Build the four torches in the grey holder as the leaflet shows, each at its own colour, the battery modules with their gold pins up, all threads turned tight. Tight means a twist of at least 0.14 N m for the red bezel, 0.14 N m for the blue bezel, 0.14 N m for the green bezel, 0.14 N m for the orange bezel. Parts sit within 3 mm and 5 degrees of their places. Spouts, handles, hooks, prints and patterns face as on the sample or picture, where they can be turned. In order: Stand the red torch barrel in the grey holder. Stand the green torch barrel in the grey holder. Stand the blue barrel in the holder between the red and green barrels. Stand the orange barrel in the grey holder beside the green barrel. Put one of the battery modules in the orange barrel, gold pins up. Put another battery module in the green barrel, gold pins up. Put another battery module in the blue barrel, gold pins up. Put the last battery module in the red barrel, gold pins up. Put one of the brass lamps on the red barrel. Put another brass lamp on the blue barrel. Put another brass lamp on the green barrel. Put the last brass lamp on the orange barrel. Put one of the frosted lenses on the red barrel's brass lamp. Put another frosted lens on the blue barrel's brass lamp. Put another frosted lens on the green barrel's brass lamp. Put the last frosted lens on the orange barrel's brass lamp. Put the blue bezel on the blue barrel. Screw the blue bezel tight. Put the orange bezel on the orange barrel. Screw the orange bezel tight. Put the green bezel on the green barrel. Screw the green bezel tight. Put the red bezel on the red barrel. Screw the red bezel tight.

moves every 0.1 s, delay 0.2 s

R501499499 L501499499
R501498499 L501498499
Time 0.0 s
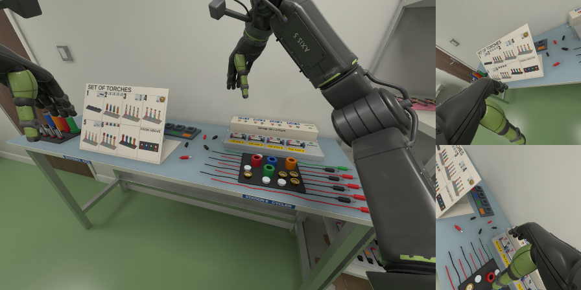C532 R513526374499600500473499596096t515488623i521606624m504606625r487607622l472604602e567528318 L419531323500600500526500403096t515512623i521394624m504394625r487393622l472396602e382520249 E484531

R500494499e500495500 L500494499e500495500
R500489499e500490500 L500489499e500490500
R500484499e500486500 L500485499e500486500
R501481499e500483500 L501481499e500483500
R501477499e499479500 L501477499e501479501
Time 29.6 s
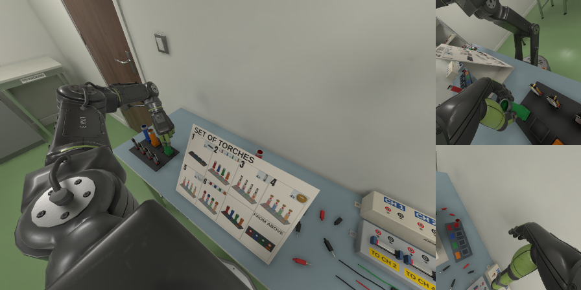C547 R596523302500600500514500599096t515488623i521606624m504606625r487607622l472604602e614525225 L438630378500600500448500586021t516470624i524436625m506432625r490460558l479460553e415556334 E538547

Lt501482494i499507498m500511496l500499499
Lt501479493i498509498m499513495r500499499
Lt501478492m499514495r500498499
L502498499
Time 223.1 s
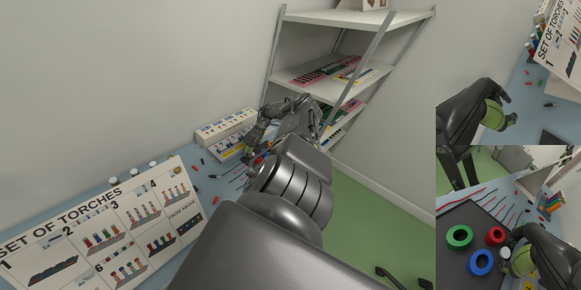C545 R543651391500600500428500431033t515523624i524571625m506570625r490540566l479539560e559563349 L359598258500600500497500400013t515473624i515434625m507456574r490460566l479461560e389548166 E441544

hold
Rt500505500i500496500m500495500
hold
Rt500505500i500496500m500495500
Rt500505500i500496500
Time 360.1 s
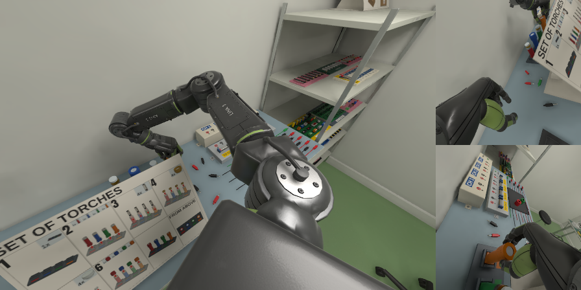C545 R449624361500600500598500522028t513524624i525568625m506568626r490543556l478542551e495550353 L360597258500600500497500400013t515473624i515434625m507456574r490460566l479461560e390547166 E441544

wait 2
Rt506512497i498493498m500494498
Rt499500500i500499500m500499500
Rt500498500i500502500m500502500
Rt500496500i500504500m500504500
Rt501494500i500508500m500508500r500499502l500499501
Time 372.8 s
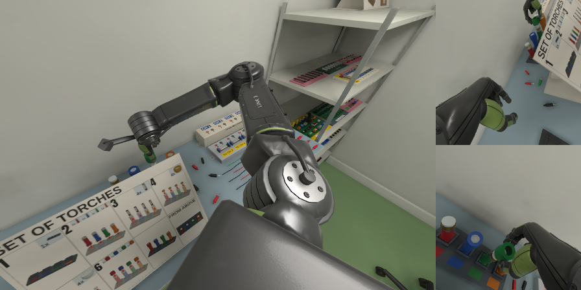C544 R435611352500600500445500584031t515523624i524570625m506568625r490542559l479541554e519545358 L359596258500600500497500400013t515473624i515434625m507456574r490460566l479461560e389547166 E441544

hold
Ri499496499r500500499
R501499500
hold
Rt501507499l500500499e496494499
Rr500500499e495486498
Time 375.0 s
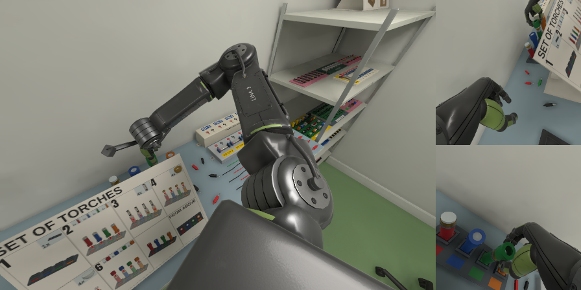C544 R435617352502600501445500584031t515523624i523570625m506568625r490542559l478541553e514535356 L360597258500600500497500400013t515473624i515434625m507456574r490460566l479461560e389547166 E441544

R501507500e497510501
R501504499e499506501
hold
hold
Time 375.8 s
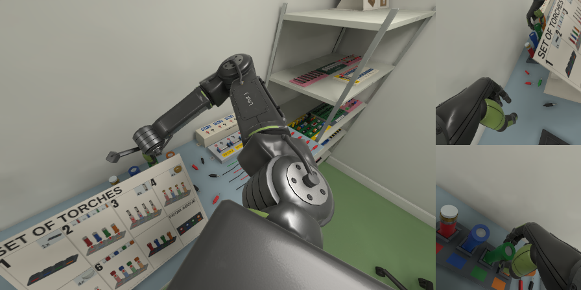C544 R435622352501600501446500584030t515523624i523570625m506568625r490542559l478541553e513541357 L360597258500600500497500400013t515473624i515434625m507456574r490460566l479461560e389547166 E441544

R500500499500535500500
R500500498501543500500
R500499498501546499500t502507499
R500500498500546499500t502508498r500501499l500501499e463505487
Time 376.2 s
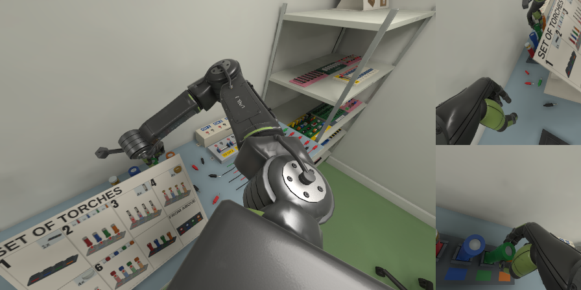C544 R434623352501600499485501599030t514523624i523570625m506568625r490542559l478541553e505544356 L359597258500600500497500400013t515473624i515434625m507456574r490460566l479461560e389547166 E441544

R500500499500546500500t503509498i500495499m500497499r500501498
R500499499501546500500t503510498i500494499l500501498
R501500499501546500500t503511498i499493499m500496499
R501500499500546500500r500500499e477507488
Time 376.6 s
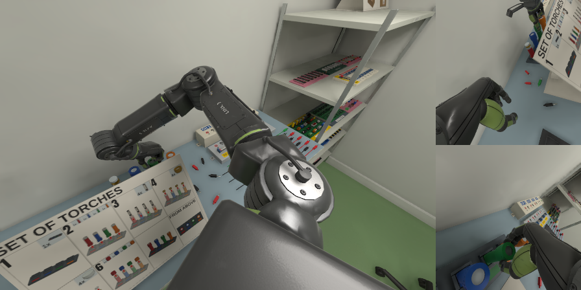C544 R434623351501600499553501585030t514524624i524570625m506568625r490543557l478542552e490546351 L360597258500600500497500400013t515473624i515434625m507456574r490460566l479461560e390547166 E441544

R500500499500545500500e480502488
R500499500500544500500t502510498e484503490
R500499500500536500500t502508499i499494499m500497499
R500500500500527500500
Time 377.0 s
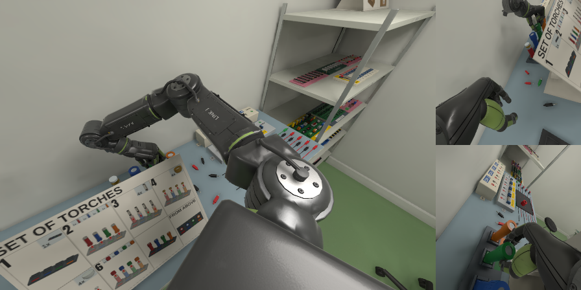C544 R434623351500600499595500530030t515524624i524570626m506568625r490543556l478542551e481549346 L360597258500600500497500400013t515473624i515434625m507456574r490460566l479461560e390547166 E441544

R501499500500515501500t502506499i499495499m500498499
Rr500500501l501500501
R502500500500500500500t502505499i500496499m500499500l501499501
Rt502504499r500499502l501499502
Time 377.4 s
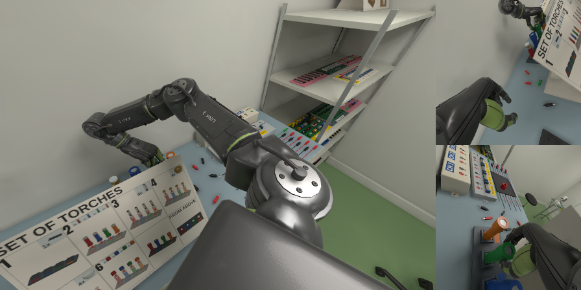C544 R434623351499600498600501496030t515524624i523570626m506568625r490543556l478542551e479551345 L360597258500600500497500400013t515473624i515434625m507456574r490460566l479461560e390547166 E441544

Rt501503500i500497500
Rt500501500i499499500m500499500r500500499l500501500
R501499500500498500500t500499500i499501500m500501500l500501499
R501499500500492500500t500497500i500503500m500503500
R501500500501484500500t500495500i500505500m500505500
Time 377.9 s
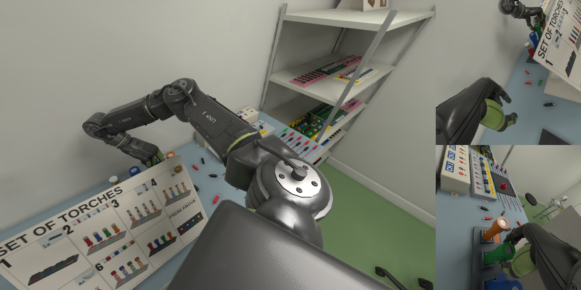C544 R434623351500600498600500497031t515523624i524570626m506568625r490542558l479541553e479551345 L360597258500600500497500400013t515473624i515434625m507456574r490460566l479461560e390547166 E441544

R502499500501469501500t500496500i500505500m500506500r500499502l500499501
R502498500500456501500t500498500i500502500r500498506l501498505
R502498500500450500500l500499504e511483505
R502498501500449500500l500499502
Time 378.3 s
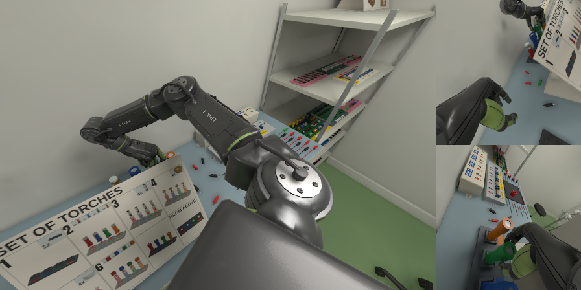C545 R434623351500600499597500524041t515518624i523575626m506573625r490542557l478541552e480549345 L360597258500600500497500400013t515473624i515434625m507456574r490460566l479461560e390547166 E441544

R502498501500448500500r500501503l500500502
R502499501500449500500r500500502
R502500500500449500500r500500502l500500502
R501499500499449500500r500500502l500500502e539500515
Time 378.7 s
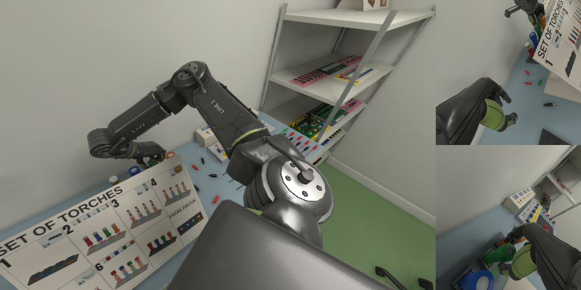C544 R434623352500600500552500585043t515518624i523576626m506575625r490540563l478540556e488542349 L360597258500600500497500400013t515473624i515434625m507456574r490460566l479461560e390547166 E441544

R501498500499449501500e549509517
R501498501499449501500e551511514
R501499501499449501500l501499501e552513510
R500499501500451501500
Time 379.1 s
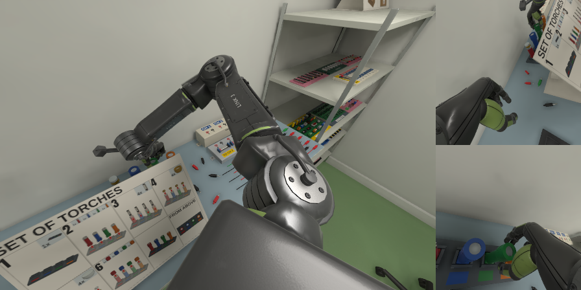C544 R434622352500600500477500597043t515518624i523576626m506575625r490541566l478540559e505542355 L360597258500600500497500400013t515473624i515434625m507456574r490460566l479461560e390547166 E441544

R500499501500459501500
R499498501500469501500e523507501
R500498500500483500500
R501499500500495500500
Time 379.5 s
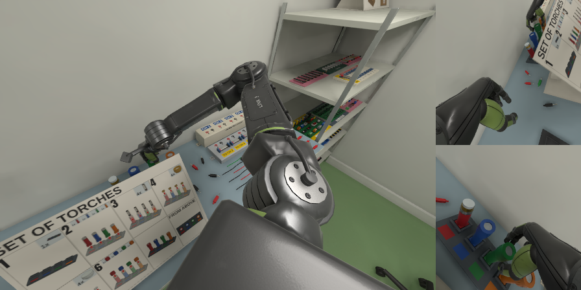C545 R434622352500600500418500558043t515518624i523576626m506575625r491541566l479539560e523545358 L359596258500600500497500400013t515473624i515434625m507456574r490460566l479461560e389547166 E441544

hold
hold
R501499499500500500500t500505500i500493499m500495500
hold
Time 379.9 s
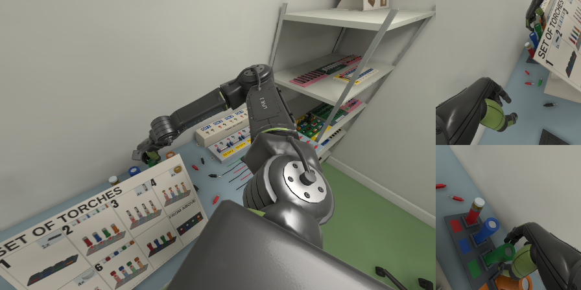C545 R434622352500600501411500545043t515518624i523576626m506575625r491541566l479539560e527547358 L359597258500600500497500400013t515473624i515434625m507456574r490460566l479461560e389547166 E441544

R501500499t500505500i500495500m500495500
Rt500502500i500499500m500499500
R501499499500501500500t501514497i499494499m500495498r500500498l500500498
R501499499500503500500t502524493i499488497m500490496r500500497l500500497
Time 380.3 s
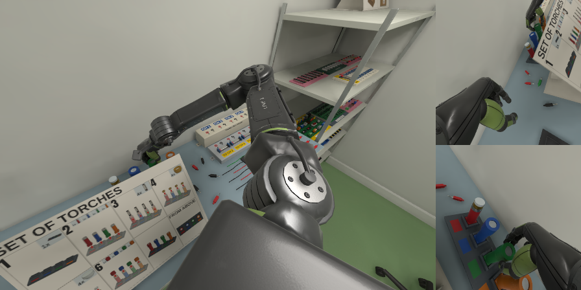C545 R434622352500600500411500545034t515522624i524570625m506571625r491541566l479539560e527547358 L359597258500600500497500400013t515473624i515434625m507456574r490460566l479461560e389547166 E441544

R501499499500515500500t503524493i499487496m500490496
R501499499500528500500t503521494i498486496m500489497r499500497l501500497
R501499499501540500500t503518495i498488497m500491497r499500497
R501499499501549500500t503517496i498490498m500493498r500500497l501501498
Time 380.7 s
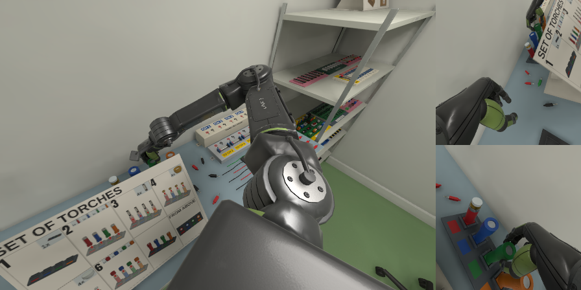C545 R434623352500600500416500554029t514525624i524570625m506569624r491540564l479539557e525547358 L359597258500600500497500400013t515473624i515434625m507456574r490460566l479461560e389547166 E441544

R501499499501553500500t502514497i499492499m500494499r500500497l500500498e449500493
R500499499501553499500t502512498i499493499m500495499l500500498
R500499499501554499500t502510498m500496499r500501497l500500498
R501500498501553500500t503508499i499495499m500497499l500501498
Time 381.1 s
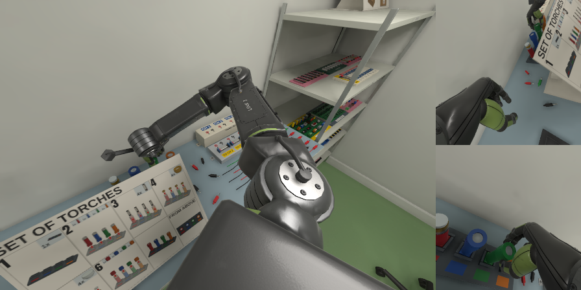C544 R434622352499600500469500595029t514524624i524569625m506568625r490540560l479540554e510548357 L359597258500600500497500400013t515473624i515434625m507456574r490460566l479461560e389547166 E441544

R501500499500553500500t503506499i499496499m500498499e461504485
R501500499500551499500t503504499i499497499m500499499r499501500l500501500e463496483
R501500499500544499500r500501501l500501501e471495485
R501499499500532500500t502505499m500499500r500500502l500500502e482498490
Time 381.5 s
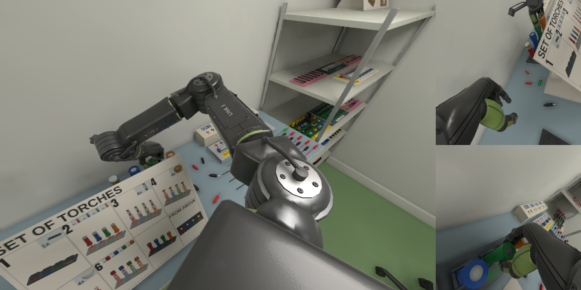C544 R435623352499600500547500588031t514523624i524569626m507568625r490541557l479540552e492550352 L360596258500600500497500400013t515473624i515434625m507456574r490460566l479461560e390547166 E441544

R501499500500517500500t502509499i499495499m500497500
Rt502514497i499492498m499495498r500500499l501500500
Rt502515497i499491498m499494498r500501498l500501498
R501499500500500501500t502514497
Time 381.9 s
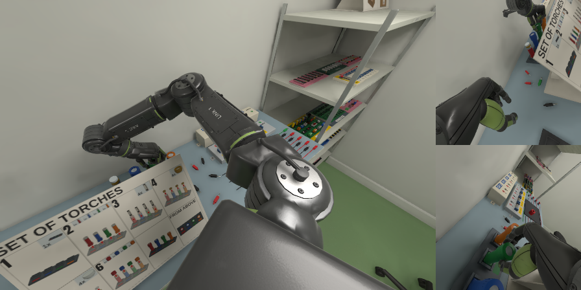C544 R435623351500600500583500555031t515523624i524569625m507569625r490541559l478540554e483549347 L360597258500600500497500400013t515473624i515434625m507456574r490460566l479461560e390547166 E441544

Rt501513497i499492498m500495499r500501498
Rt501512498i499493499m500496499
Rt501509498i499495499m500497499
Rt501503500i500498500m500499500r500500501
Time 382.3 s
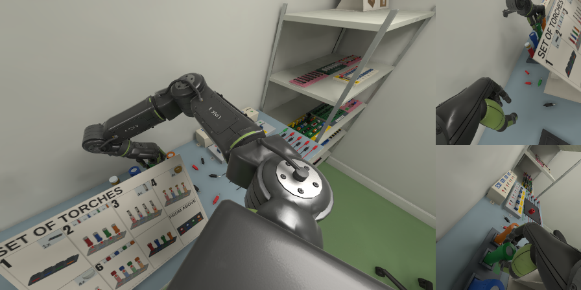C544 R434623351500600500584500555030t515524624i524569625m506568625r490543557l478541552e483549348 L360597258500600500497500400013t515473624i515434625m507456574r490460566l479461560e390547166 E441544

R501499500500498500500t500499500i500501500m500501500
R501499500500492500500t500497500i500503500m500503500
R502499500500483500500t500495500i500505500m500505500
R502499500500468500500t500496500e511489505
R501499500500455500500t500498500i500503500m500503500r500499502l500499501
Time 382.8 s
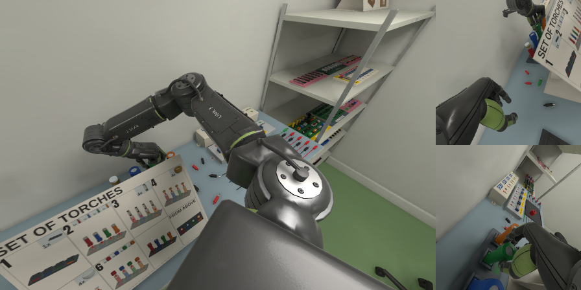C544 R434623351500600500581500559034t515521624i524571626m506570625r490543557l478541552e484549348 L360597258500600500497500400013t515473624i515434625m507456574r490460566l479461560e390547166 E441544

R502498500500449500500m500502500r500498504l500500503
R502498500499448500500r500499503l500499504
R501499501499447500500r500498504l500499502
R501499501499448500500r500498503l501498504e545503513
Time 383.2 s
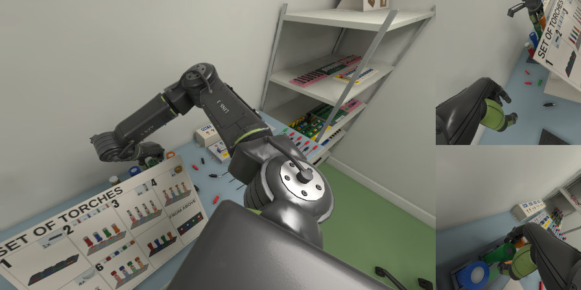C544 R435623352500600500531500595041t515518624i524575626m506574625r490541559l478541553e492544352 L360597258500600500497500400013t515473624i515434625m507456574r490460566l479461560e390547166 E441544

R501499500499447500500m501501500r500499503
R501499500499450501500e549510508
R501499501499458501500r500501501l500500502e541512505
R500499501500468501500r500501501
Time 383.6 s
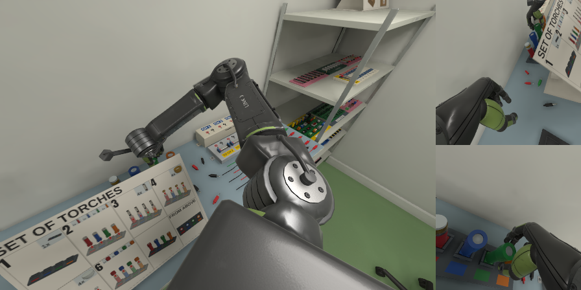C545 R434623352501600500453500588042t515518624i524575626m506575625r490539564l479539558e512543357 L360597258500600500497500400013t515473624i515434625m507456574r490460566l479461560e389547166 E441544

R499498501500483501500r500501501
R500499500
hold
R501499499
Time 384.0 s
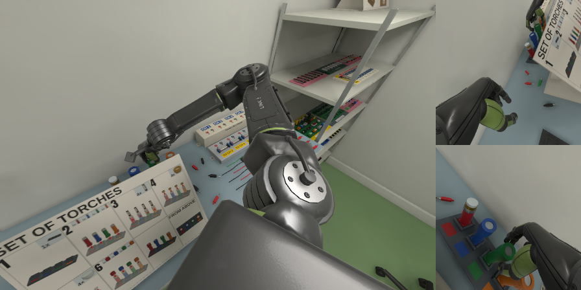C545 R434622352500600500417500556042t515518624i524575626m507576625r490540565l478539560e524546358 L359597258500600500497500400013t515473624i515434625m507456574r490460566l479461560e389547166 E441544

hold
hold
R501499499t500505500i500494500m500495500
hold
R502499499t500505500i500495500m500495500
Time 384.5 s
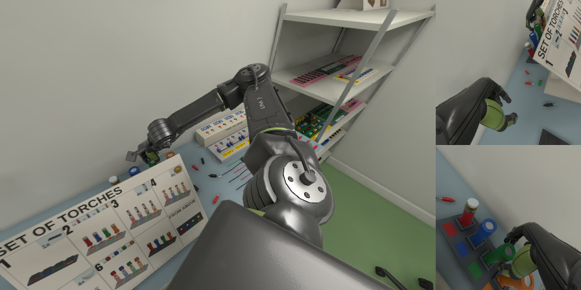C545 R434622352500600500417500556042t515518624i524575626m507576625r491540566l478539560e525547358 L360597258500600500497500400013t515473624i515434625m507456574r490460566l479461560e389547166 E441544

Ri500498499m500499499
R501499499t501513497i499493498m499495498r500500498l501501498
R501499499500503500500t502517496i499490498m499493498r500500497
R501499499500514500500m500494499l501500497
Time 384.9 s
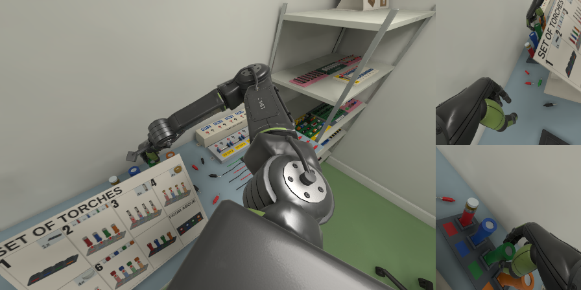C544 R435623352500600500417500556033t515522625i524570626m507570625r491540566l478539560e525547358 L359597258500600500497500400013t515473624i515434625m507456574r490460566l479461560e389547166 E441544

R501499499500527500500i498490498m500494499r499500497l500500498
R501499499501539500500t501513497i498491498m500495499l500500498
R501499498501547499500t501512497i499492498m500496499r500500497l500500498
R500499498501550499500t501510498i499493499m500497499l500501498e450499492
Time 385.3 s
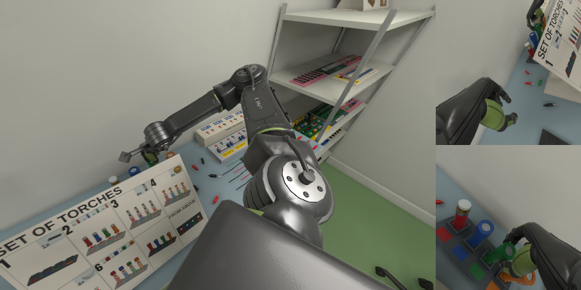C545 R434623352500600500431500572030t515524624i524569625m506569625r490540562l479539557e521547358 L359597258500600500497500400013t515473624i515434625m507456574r490460566l479461560e389547166 E441544

R500500499501551500500r500501497l500501498
R500500499501551500500t502510498l500501498
R501499499500551500500t503509498i499494498r500501498l500501498
R501500499500551499500t503508499i499495499m500498500r500501498l500501498e464505485
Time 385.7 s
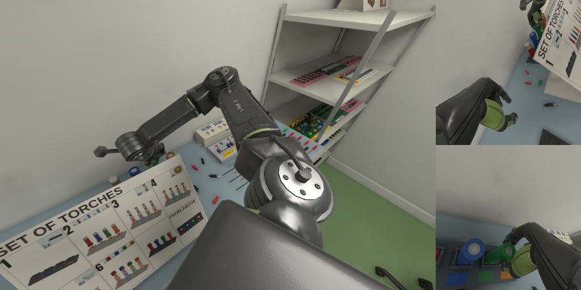C544 R434623352499600500497500600030t514524624i524569626m506569625r490541559l479541554e502548355 L360597258500600500497500400013t515473624i515434625m507456574r490460566l479461560e389547166 E441544

R501500499500549499500t503507499e466500484
R501499499501541500500t502508499i499495499r499501499e474494486
R501500500501530500500m500498499
R501500500500517500500t501505499i499496499m500499499
